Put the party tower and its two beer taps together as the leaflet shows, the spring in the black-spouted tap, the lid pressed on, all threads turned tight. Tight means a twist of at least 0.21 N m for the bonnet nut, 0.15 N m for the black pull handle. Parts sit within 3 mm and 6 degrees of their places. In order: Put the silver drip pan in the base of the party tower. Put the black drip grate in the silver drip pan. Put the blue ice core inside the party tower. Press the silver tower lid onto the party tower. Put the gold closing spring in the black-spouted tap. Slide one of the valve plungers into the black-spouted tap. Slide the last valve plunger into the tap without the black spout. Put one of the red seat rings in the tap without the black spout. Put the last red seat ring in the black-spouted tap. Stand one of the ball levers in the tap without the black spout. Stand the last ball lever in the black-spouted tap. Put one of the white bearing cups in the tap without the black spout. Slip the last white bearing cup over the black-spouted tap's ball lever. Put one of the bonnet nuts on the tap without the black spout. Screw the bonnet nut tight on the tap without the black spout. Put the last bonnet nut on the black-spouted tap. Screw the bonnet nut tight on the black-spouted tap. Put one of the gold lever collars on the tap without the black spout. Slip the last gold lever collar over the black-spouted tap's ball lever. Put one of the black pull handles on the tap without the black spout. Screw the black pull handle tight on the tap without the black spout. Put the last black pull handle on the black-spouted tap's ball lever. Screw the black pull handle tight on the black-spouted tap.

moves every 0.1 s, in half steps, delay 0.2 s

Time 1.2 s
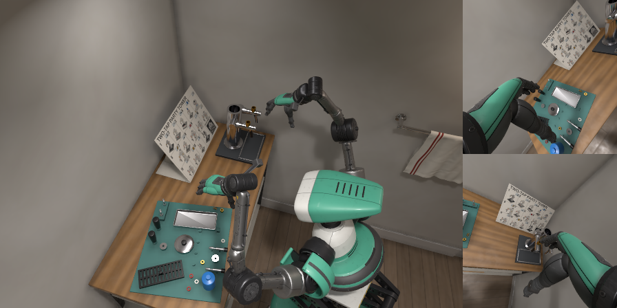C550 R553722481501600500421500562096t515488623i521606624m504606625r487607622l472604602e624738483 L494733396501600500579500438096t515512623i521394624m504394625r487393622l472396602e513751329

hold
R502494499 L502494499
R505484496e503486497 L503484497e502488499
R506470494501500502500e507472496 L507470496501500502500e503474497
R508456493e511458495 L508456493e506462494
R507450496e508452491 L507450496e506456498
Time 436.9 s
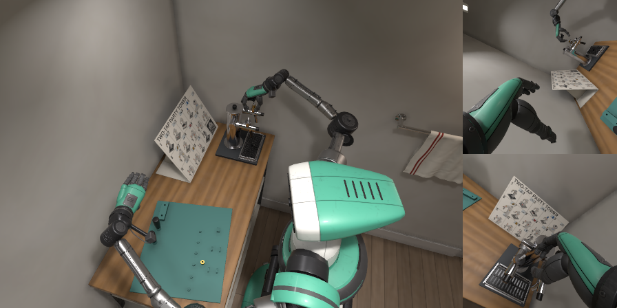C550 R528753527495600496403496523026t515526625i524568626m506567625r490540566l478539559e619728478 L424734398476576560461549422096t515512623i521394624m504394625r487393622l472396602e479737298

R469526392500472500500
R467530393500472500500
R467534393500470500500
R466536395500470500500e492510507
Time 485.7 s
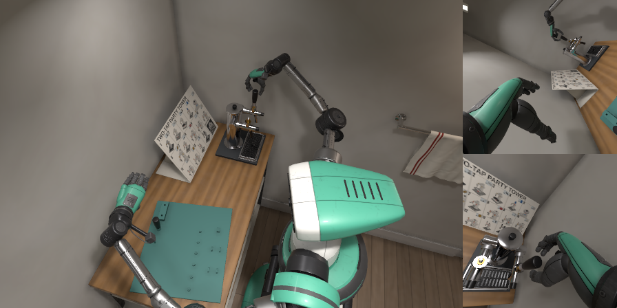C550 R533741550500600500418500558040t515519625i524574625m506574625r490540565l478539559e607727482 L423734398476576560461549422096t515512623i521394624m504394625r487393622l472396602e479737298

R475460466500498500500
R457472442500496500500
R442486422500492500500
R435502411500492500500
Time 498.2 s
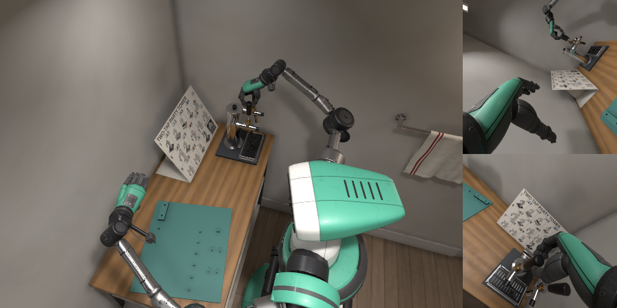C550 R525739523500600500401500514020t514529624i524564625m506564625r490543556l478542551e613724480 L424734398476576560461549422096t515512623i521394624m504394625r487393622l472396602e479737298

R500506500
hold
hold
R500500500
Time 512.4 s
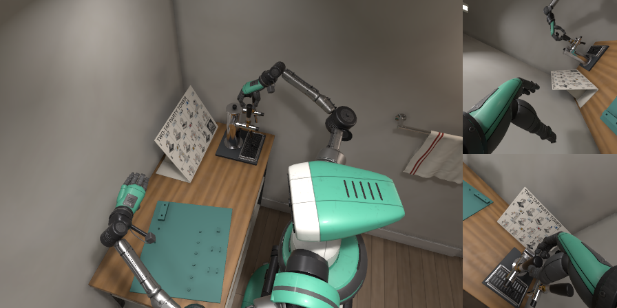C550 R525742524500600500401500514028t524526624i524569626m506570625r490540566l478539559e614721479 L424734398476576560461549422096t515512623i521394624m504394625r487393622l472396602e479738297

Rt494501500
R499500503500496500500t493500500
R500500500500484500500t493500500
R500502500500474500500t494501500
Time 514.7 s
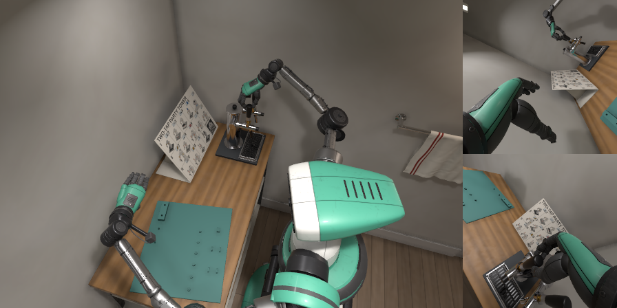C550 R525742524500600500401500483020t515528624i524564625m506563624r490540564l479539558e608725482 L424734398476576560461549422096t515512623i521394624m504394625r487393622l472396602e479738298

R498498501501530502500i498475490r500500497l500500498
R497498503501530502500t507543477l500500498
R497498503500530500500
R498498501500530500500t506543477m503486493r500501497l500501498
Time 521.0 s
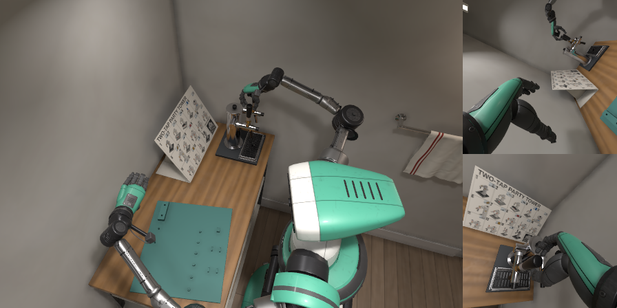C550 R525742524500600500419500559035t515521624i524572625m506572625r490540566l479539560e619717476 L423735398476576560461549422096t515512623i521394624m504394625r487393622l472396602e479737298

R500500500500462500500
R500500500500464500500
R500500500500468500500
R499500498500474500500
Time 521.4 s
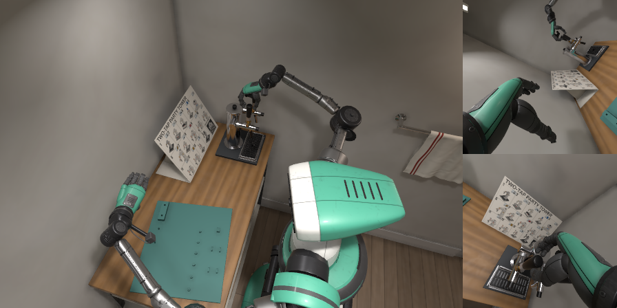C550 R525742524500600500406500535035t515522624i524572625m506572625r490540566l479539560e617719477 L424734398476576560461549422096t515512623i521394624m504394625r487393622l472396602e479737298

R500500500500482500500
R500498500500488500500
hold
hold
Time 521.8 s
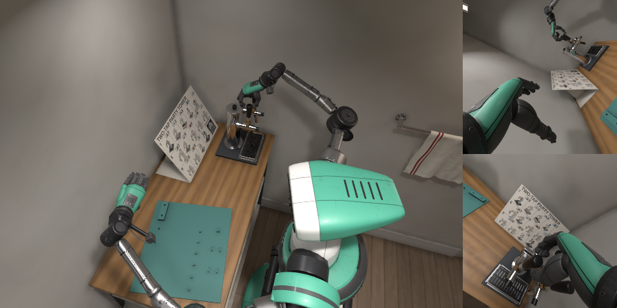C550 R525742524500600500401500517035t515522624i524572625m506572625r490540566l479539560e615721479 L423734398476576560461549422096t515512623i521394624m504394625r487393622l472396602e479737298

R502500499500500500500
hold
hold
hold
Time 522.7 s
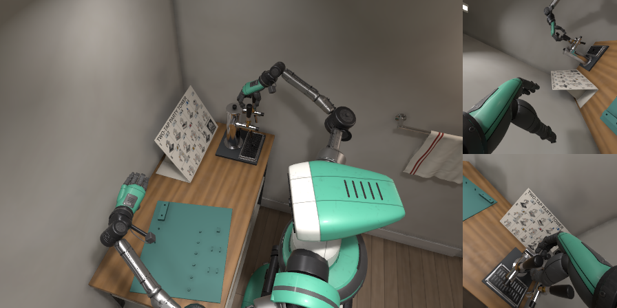C550 R525742524500600500400500506035t515522624i524572625m506572625r490540566l479539560e613722479 L424734398476576560461549422096t515512623i521394624m504394625r487393622l472396602e479737298

R501498497500474500500
R501498497500484500500
hold
hold
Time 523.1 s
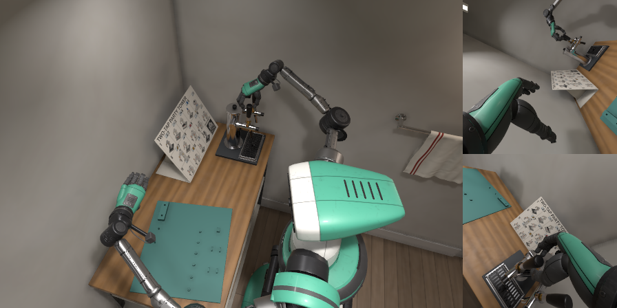C550 R525742523500600500401500485035t515522624i524572625m506572625r490540566l479539560e609725481 L423734398476576560461549422096t515512623i521394624m504394625r487393622l472396602e479737298

hold
Rt500504500i500495500m500495500
Rt500510500i500489500m500490500
Rt500511500i500488500m500489500
Rt500507500i500495500m500493500
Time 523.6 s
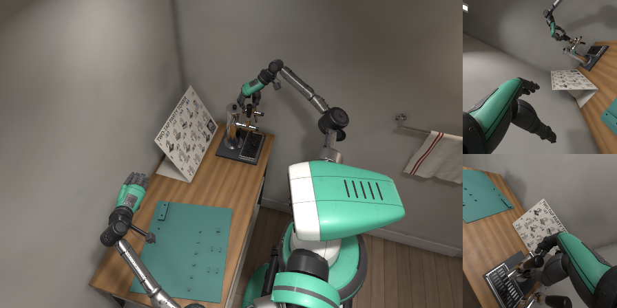C550 R525742523500600500401500483030t515524624i524569625m506569625r490540566l479539560e608725482 L424734398476576560461549422096t515512623i521394624m504394625r487393622l472396602e479737298

Rt500507498i499496499m500497499r500500499
Rt502525490i497488495m500489494r500500497l500500498
Rt505540481i496480492m499482490
Rt506544477i496478490m499480489r500500497l501500497
R500498500500506500500t506544477i497477490m499479489r500500497
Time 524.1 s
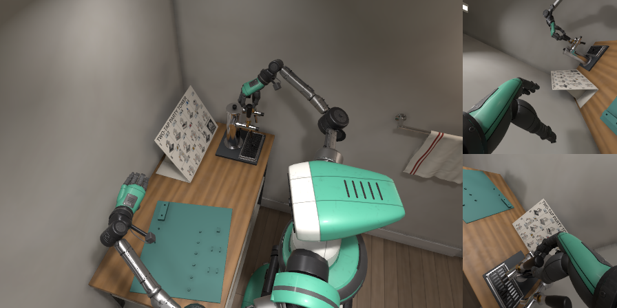C550 R525742523500600500401500483021t515527624i524563626m506563625r490540565l479539559e608725482 L423734398476576560461549422096t515512623i521394624m504394625r487393622l472396602e479737298

R498498501500516500500i497476490r500500497l501501497
R498498501500526500500i497476490r500500497
R499498498500530500500i496477490m495478489r500500497l500500498
R500498500500530500500r500501497l500500498
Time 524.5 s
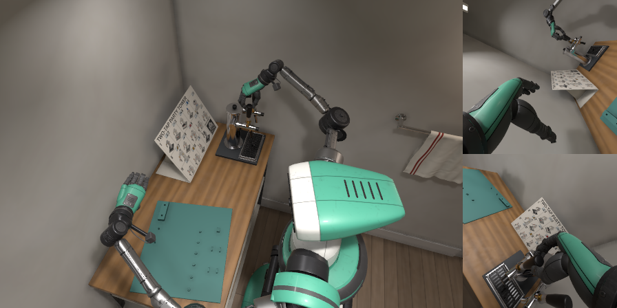C550 R525742523500600500401500486019t516529624i524562625m509563625r490540562l479539557e609724481 L424734398476576560461549422096t515512623i521394624m504394625r487393622l472396602e479737298

R500498500500528500500
R500498500500528500500r500501498l500501498
R500498500501530502500
R502498499501530502500t508544477i496479491r500501498l500501498
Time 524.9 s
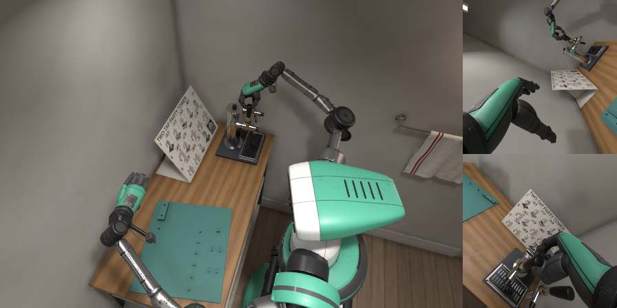C550 R525742523500600500400500508019t514528624i524562625m510563625r490541558l479540553e614722479 L424734398476576560461549422096t515512623i521394624m504394625r487393622l472396602e479737298

R500498500500530500500
R501498502500530500500
R501498502500530500500t509543478m495477488r499502499
R501498502501530502500
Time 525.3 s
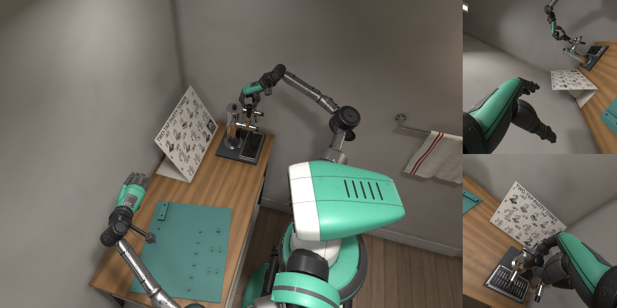C550 R525743523500600500404500529019t513528624i524562625m510563625r490541556l478541551e617719477 L424734398476576560461549422096t515512623i521394624m504394625r487393622l472396602e479737298

R501498502500530500500
R501496504500526500500t510544477i497478491m503482491
R501496504500518500500t510544476i497477490m504485492
R501496502501512502500
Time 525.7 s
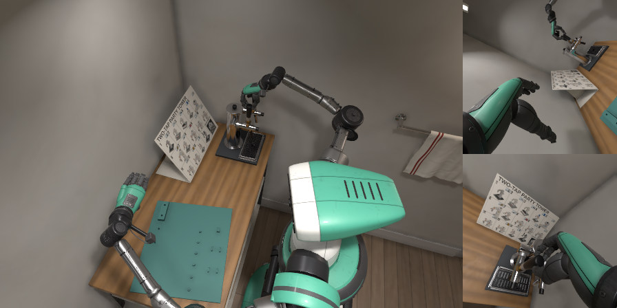C550 R525743523500600500412500548017t513529624i523562625m501559624r490543556l478541551e619717476 L424734398476576560461549422096t515512623i521394624m504394625r487393622l472396602e479737298

R501498502501510502500t509544477m501482490
R501496502502512499500
R501496502502512499500
R500498500500510500500t509542478i497477490
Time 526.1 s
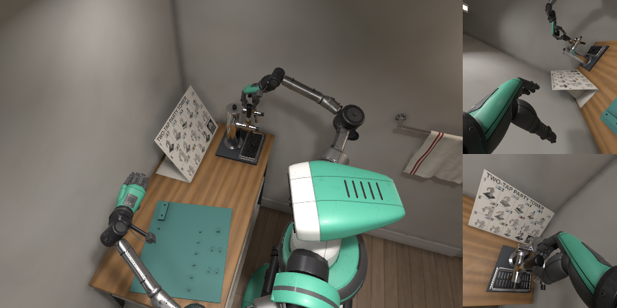C550 R525743523499600500418500557018t513529624i523563625m504561625r490543556l478541551e620716475 L424734398476576560461549422096t515512623i521394624m504394625r487393622l472396602e479737298

R499496498500510500500
R499496498500510500500
R497498497500510500500t508541480i495478491m495480490
R499496496500510500500i495479491
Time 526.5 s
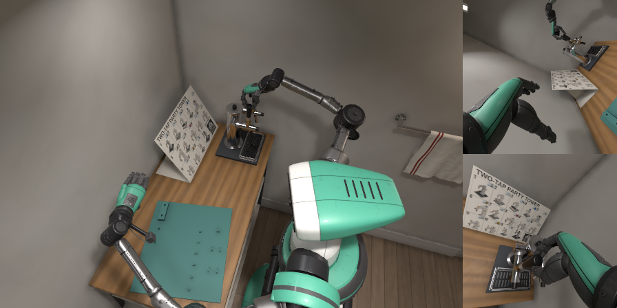C550 R526743524500600500422500562019t515528624i524563626m509562625r490543556l478541551e620715475 L424734399476576560461549422096t515512623i521394624m504394625r487393622l472396602e479737298

R499496498500510500500t509540480m498482491
R499496503500514500500t511540480i497477490m504491495
R498496501500522500500
R497496497500524500500m501489494
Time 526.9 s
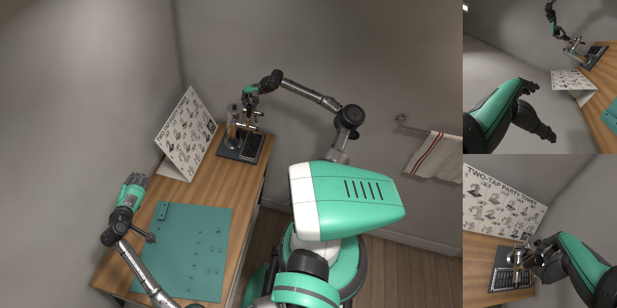C550 R526743523500600500426500567016t513529624i524564626m500557623r490543556l478541551e620715475 L424734398476576560461549422096t515512623i521394624m504394625r487393622l472396602e479737298

R497496499500518500500
R497496499500512500500t511538481i493478491
R497496499500510500500
R497496499500510500500
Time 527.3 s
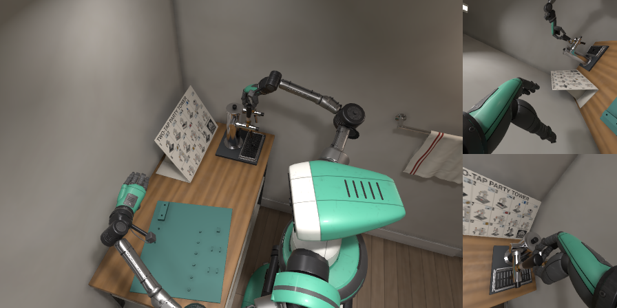C550 R526743524500600500437500578016t512530624i527563625m505559624r490543556l478541551e619714475 L424734398476576560461549422096t515512623i521394624m504394625r487393622l472396602e479737298

R497496499500510500500
R499500498500498500500
Rt514539481i493477490
hold
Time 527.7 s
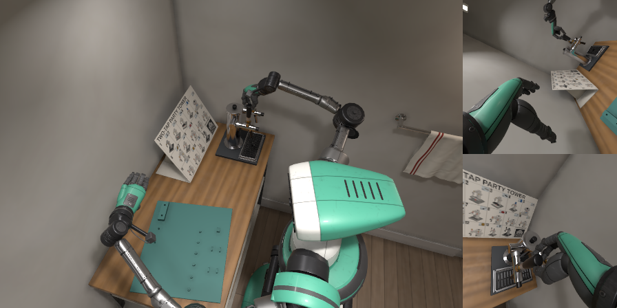C550 R526743524500600500442500581016t512530623i527563625m504560624r490543556l478541551e619713475 L424734398476576560461549422096t515512623i521394624m504394625r487393622l472396602e479737298

R498498501
hold
Rt511532487i499479492m501490496
Rt504513497i501492498m500496499
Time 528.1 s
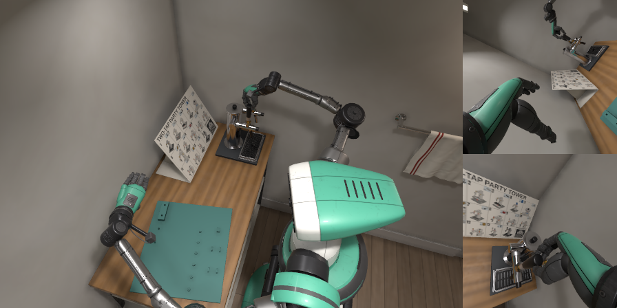C550 R526743524500600501440499580017t513530624i521565626m504559624r490543556l478541551e619713475 L424734398476576560461549422096t515512623i521394624m504394625r487393622l472396602e479737298

Rt499500500i501500500m500501500
Rt500499500i499502500m499502500
Ri499502500m500503500
R499500498t501499499i499502500m500503500
Rt501495499i500505500m500505500r500499501l500500501
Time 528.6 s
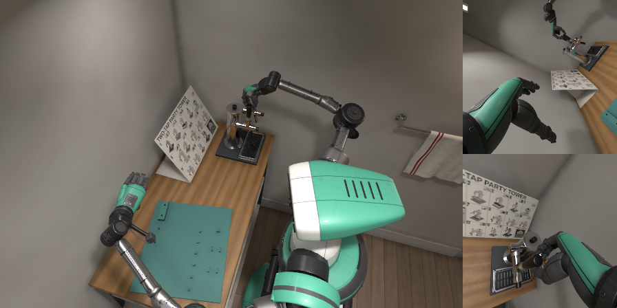C550 R526743524500600500440500580020t512527624i522565626m505560624r490543556l478541551e619714475 L424734398476576560461549422096t515512623i521394624m504394625r487393622l472396602e479737298

Rt502490500i501510500m501513501r500498504l500500503
Rt502487500i502513499m501517501l500499503
Rt502491501i502508500m501512501r500499507l501498505
Rm501506500r500499505l501499503
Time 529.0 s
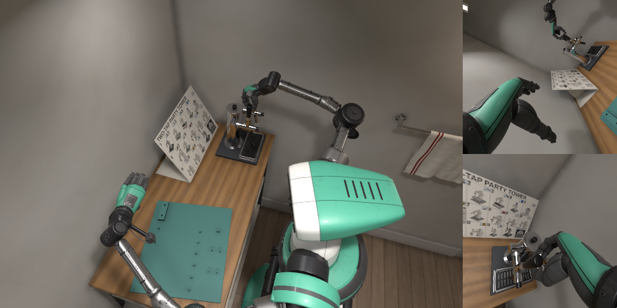C550 R526743524500600500440500580032t513522623i521571626m504567624r490542557l478541552e619714475 L423734398476576560462549422096t515512623i521394624m504394625r487393622l472396602e479737298

Rt501500500i501500500m501501500r500500504l500500503
Rr500500502l500500502
R500496500500488500500t500501500r500500502
R497490499500474500500
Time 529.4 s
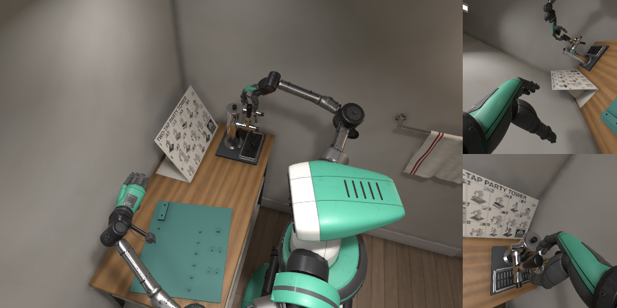C550 R526743524500600500440500580051t515513624i523579626m506579625r490540563l478540557e619714475 L424734398476576560461549422096t515512623i521394624m504394625r487393622l472396602e479737298

R498490501500464500500r500500502l501500501
R500492500500462500500r500500501
R500492500500464500500
R499492498500464500500l500499501
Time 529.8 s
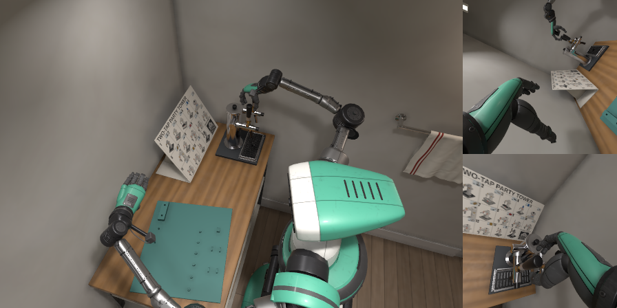C550 R525741524500600500429500570050t515514624i524579625m506579625r490540565l478540558e619714475 L423734398476576560461549422096t515512623i521394624m504394625r487393622l472396602e479737298

R499494498500464500500
R500492500500464500500
R500492500500464500500
R499490498500464500500
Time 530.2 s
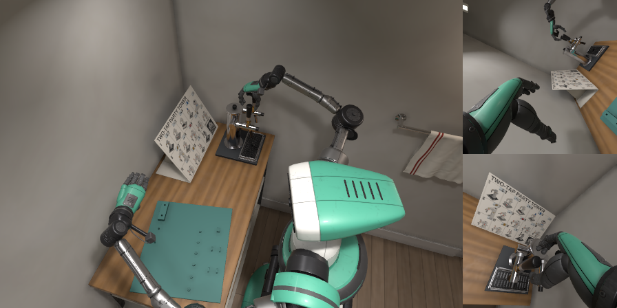C550 R525740523500600500413500549050t515514624i524579625m506579625r490540566l478539559e619717476 L424734398476576560461549422096t515512623i521394624m504394625r487393622l472396602e479737298

R506478498500476500500
R513464496
R540456488
R567454479
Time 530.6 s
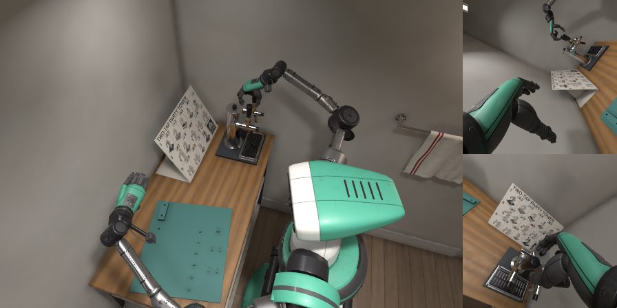C550 R525737523500600500404500528049t515514624i524579625m506579625r490540566l478539560e616719478 L423735398476576560461549422096t515512623i521394624m504394625r487393622l472396602e479737298

R582454475
R580458475
R563468481
R543478489
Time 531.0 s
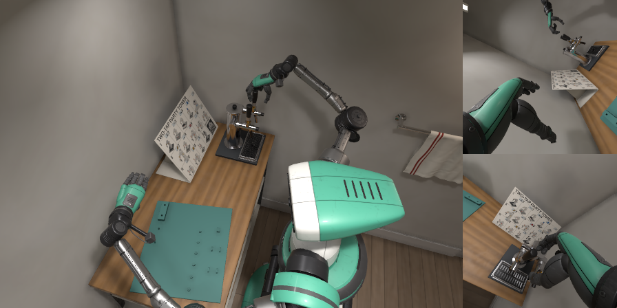C550 R535730521500600500404500527049t515514624i524579625m506579625r490540566l478539560e623716473 L423735398476576560462549422096t515512623i521394624m504394625r487393622l472396602e479737298

R521488494
R508496498
hold
hold
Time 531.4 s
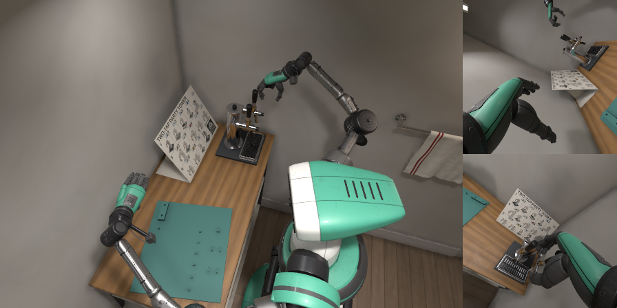C550 R547723517500600500404499527049t515514624i524579625m506579625r490540566l478539560e629715468 L424734398476576560461549422096t515512623i521394624m504394625r487393622l472396602e479737298

R504522501t500502500i500498500m500498500
R509548501502500499500t500508500i500492500m500493500
R516578504506500498500t500504500i500495500m500495500
R520596504508500498500t501512498i500494499m500495499r500500499l501501499
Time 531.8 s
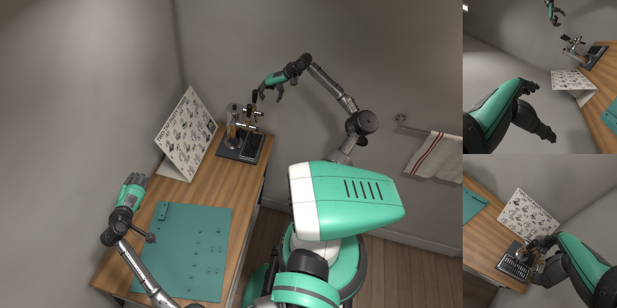C550 R547726517500600500404500528048t515515624i524578625m506578625r490540566l478539560e630715468 L423734398476576560461549422096t515512623i521394624m504394625r487393622l472396602e479737298

R523608506508502498500t500501500i500498500m500499500r500499500l501500500
R523610506506502498500t500503500i500495500m500496500r500499500
R523610506506500498500t499501501r500500501
R522608504508500498500m500496500
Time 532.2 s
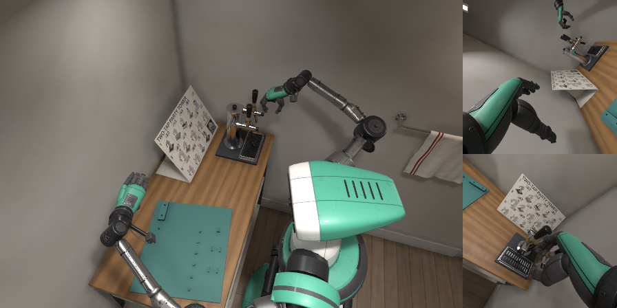C550 R551743518501600505404500528033t516524623i524572625m506573624r490540566l479539559e637717462 L424734398476576560461549422096t515512623i521394624m504394625r487393622l472396602e479737298

R521608506508500498500t501513498i499494499m500495499r500501499l500500499
R517610507508500498500t503528491i498486496m500487496r500500497l500500498
R512612511508500498500t500502500i500499500m500499500r500500499l500501500
R507612515508500498500t499490502i501505501r500500501l500500501
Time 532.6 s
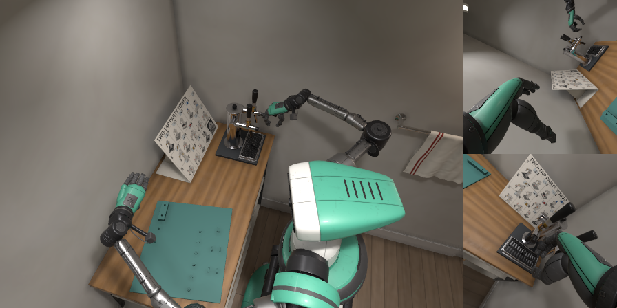C550 R556769519503600509404500528021t515530623i523565625m506567624r490540566l479539559e642720457 L424734398476576560461549422096t515512623i521394624m504394625r487393622l472396602e479737298

R502612520508502498500m500507503
R494610523508502498500
R485604526508500498500
R475592527506500498500
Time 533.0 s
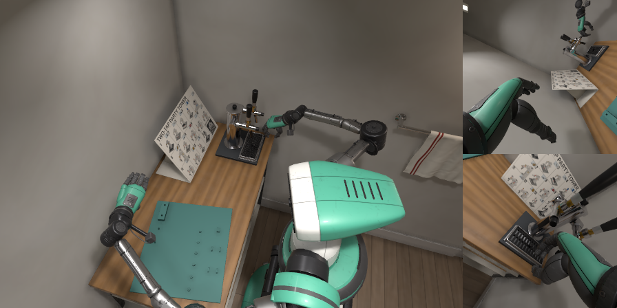C550 R557792523505599514404500529025t515527624i524567625m506567625r490540566l478539560e641721459 L424734398476576560461549422096t515512623i521394624m504394625r487393622l472396602e479737298

R460566527
R445538525504500501500
R436516522
R434506518
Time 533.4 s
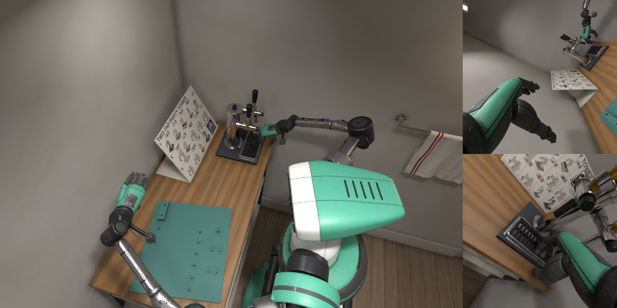C550 R551809528506598517404500529027t515526624i524568625m506568625r490540566l478539560e633724468 L424734398476576560461549422096t515512623i521394624m504394625r487393622l472396602e479737298

R446502515
R462502512
R478500509
R487500504
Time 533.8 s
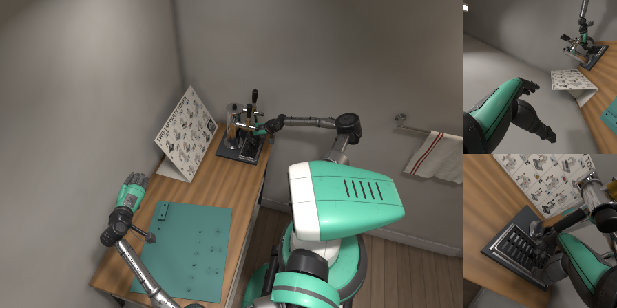C550 R539811532506598518404500529027t515526624i524568625m506568625r490540566l478539560e623727475 L423735398476576560462549422096t515512623i521394624m504394625r487393622l472396602e479737298

hold
hold
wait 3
R495510504
R492522509
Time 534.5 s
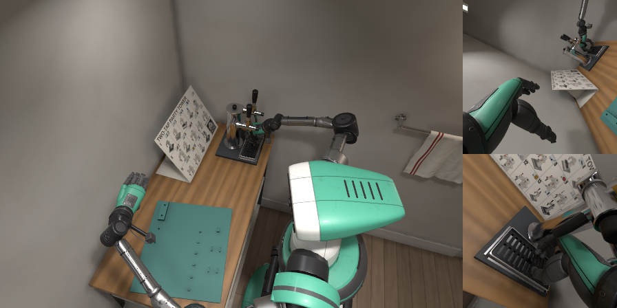C550 R536811533505598519404500529027t515526624i524568625m506568625r490540566l478539560e621728477 L423734398476576560461549422096t515512623i521394624m504394625r487393622l472396602e479737298

R492528507
R497526503
hold
R500504500
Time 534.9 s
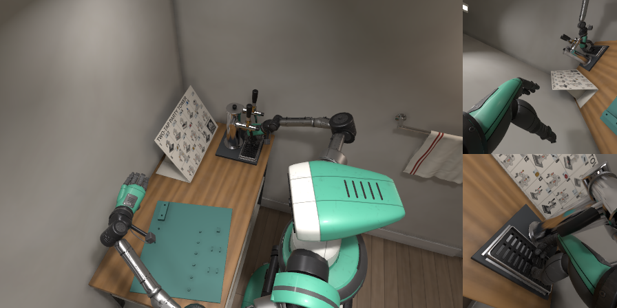C550 R535814534505598519404500529027t515526624i524568625m506568625r490540566l478539560e618729478 L424734398476576560461549422096t515512623i521394624m504394625r487393622l472396602e479737298

hold
hold
Rt500503500i500498500m500497500
Rt500505500i500496500m500495500
Rm500495500
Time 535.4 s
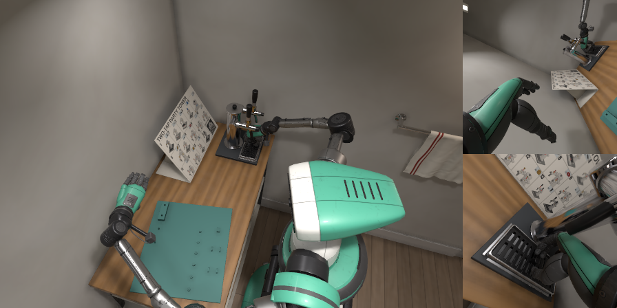C550 R535817534505598519404500529027t515526624i524568625m506568625r490540566l478539560e617729478 L424734398476576560461549422096t515512623i521394624m504394625r487393622l472396602e479737298

Rt500504500i500496500m500494500
Rt500503500i500496500m500494500
Rt500503500i500496500m500494499
Rt500504500i500496500m500494499
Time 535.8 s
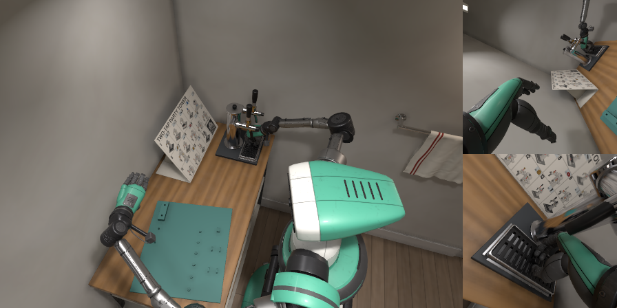C550 R535817534505598519404500529017t515530624i524564625m506562626r490540566l478539560e617729478 L424734398476576560461549422096t515512623i521394624m504394625r487393622l472396602e479737298

Rt500504500i500496500m500495500
Rt500504500i500496500m500496500
Rt500499500i500501500m500496500
Rt500503499i499498499m500499499
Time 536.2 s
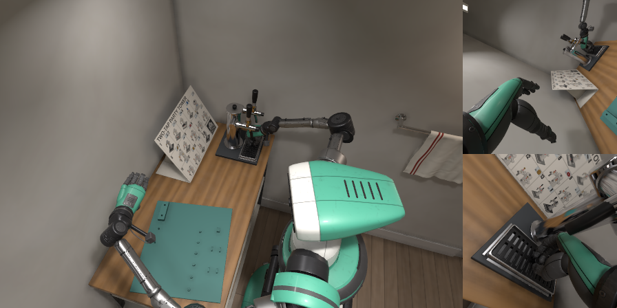C550 R535817534505598519404500529008t515534624i524559625m506555625r490540566l478539560e617729478 L424734398476576560461549422096t515512623i521394624m504394625r487393622l472396602e479737298

Rt501508497i499496498m500498498r500500497l501501498
Rt500507498i499497499m500499499
Ri500497499r500500497l501500497
R498498501t500505499r500500497l500500498
R497498503m500498499r500500497l500500498
